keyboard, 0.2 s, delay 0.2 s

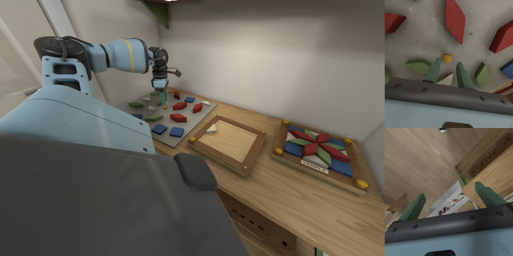R 293 141 -111, 0 100 0, -37 0 93, 110. L -147 322 632, 1 100 1, -3 1 -100, 34. Base. Head 68 39. Camera 1202, 0 63 78, 100 0 0

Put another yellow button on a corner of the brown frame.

L> a1 f17 w2
